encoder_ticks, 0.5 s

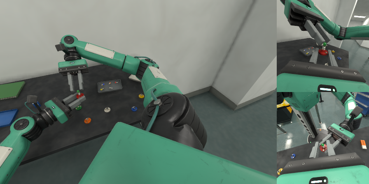R joints 53 61 -38 91 133 -116 96, 483 -363 179, -51 66 -56, 79 61 -1, 25. L joints 60 -5 -75 75 135 -34 103, 478 -358 135, -29 -96 0, -96 29 1, 30. Torso joints 586. Camera 87 -80 534, 27 -68 -68, -93 -37 0
2657,2741,1617,3078,3559,733,3142,25,2727,1986,1194,2897,3589,1667,3218,30,586

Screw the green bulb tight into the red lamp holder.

3051,2755,1127,3103,3515,732,2866,25,2726,1986,1194,2896,3590,1666,3216,21,588
